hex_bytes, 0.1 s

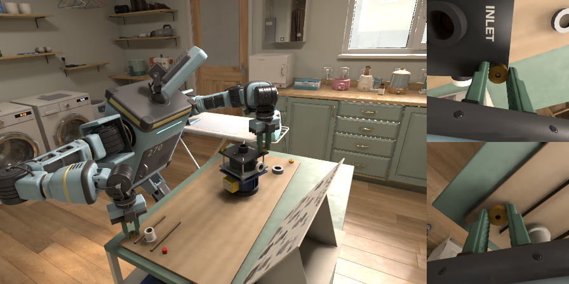R -297 606 683, 0 100 0, 87 0 50, 24. L 177 433 934, 1 100 1, 89 -1 45, 25. Base. Camera 633, -2 39 92, 100 5 0

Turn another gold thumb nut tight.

800800800800800800E5D8008008007F57FE83BE5C800800800
